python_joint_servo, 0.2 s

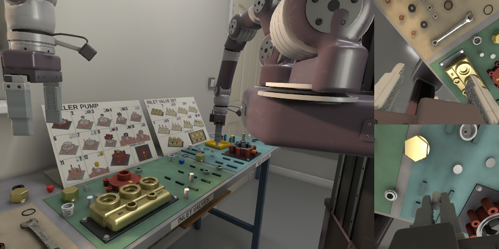R joints 55 24 67 69 3 19 -66, 264 -470 108, 2 1 -100, 14 -99 -1, 14. L joints 6 39 5 92 0 44 15, 506 236 286, 0 0 -100, 36 -93 0, 94. Torso joints 888. Base. Camera 138 557 378, 26 -95 -20, -96 -27 5
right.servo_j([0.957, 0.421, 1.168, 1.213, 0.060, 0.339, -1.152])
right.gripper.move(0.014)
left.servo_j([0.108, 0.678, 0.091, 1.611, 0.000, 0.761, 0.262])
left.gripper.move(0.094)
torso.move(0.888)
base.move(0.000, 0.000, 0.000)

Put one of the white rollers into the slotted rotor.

right.servo_j([1.091, 0.508, 1.098, 1.127, 0.024, 0.405, -1.251])
right.gripper.move(0.000)
left.servo_j([0.108, 0.679, 0.090, 1.610, -0.001, 0.761, 0.264])
